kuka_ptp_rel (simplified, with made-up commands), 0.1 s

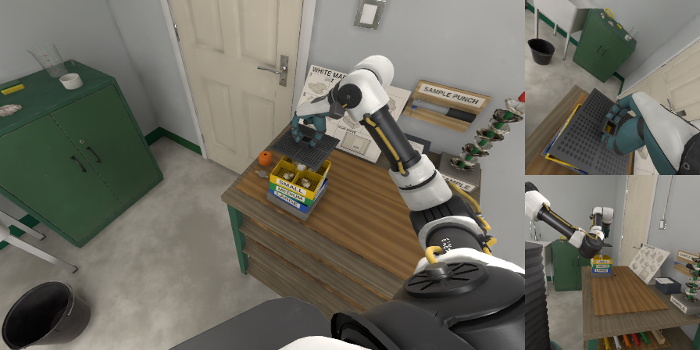R joints 22 50 116 66 -91 -5, 468 -346 273, 0 0 -100, 86 51 0, 26, tips 16 24 124, 24 65 125, 6 65 125, -10 43 56, -22 42 51. Torso joints 445. Base. Head -24 49. Camera 63 -37 694, 60 -26 -76, -41 -91 0

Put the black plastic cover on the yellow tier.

PTP_REL {A1 -1.22, A2 -0.32, A3 -0.92, A4 -0.03, A5 1.27, A6 -2.06}
GRIP(11.1)
